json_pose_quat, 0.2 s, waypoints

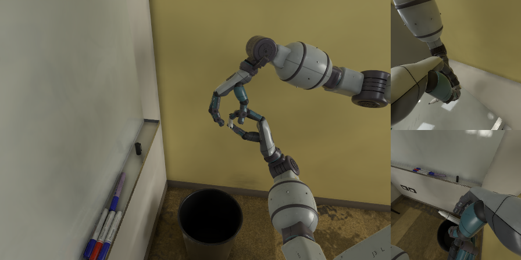R 731 262 819, -42 18 -89, 64 75 -16, 45, tips 21 26 153, 30 91 155, 6 91 154. L 750 230 779, 74 66 16, -17 42 -89, 12, tips 22 -49 153, 30 -80 155, 5 -81 154. Camera 180 822 1427, 61 -46 -64, -60 -80 0
{"right": {"position": [0.731, 0.262, 0.819], "rotation": [0.236, -0.352, -0.906, -0.006], "gripper": 0.045, "thumb": [0.021, 0.026, 0.153], "index": [0.030, 0.091, 0.155], "middle": [0.006, 0.091, 0.154]}, "left": {"position": [0.750, 0.230, 0.779], "rotation": [0.748, -0.517, 0.388, -0.152], "gripper": 0.012, "thumb": [0.022, -0.049, 0.153], "index": [0.030, -0.080, 0.155], "middle": [0.005, -0.081, 0.154]}}

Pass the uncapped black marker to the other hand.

{"right": {"position": [0.728, 0.265, 0.815], "rotation": [0.237, -0.351, -0.906, -0.006], "thumb": [0.022, 0.025, 0.153]}, "left": {"gripper": 0.000, "thumb": [0.022, -0.057, 0.150], "index": [0.030, -0.073, 0.153], "middle": [0.005, -0.077, 0.153]}}
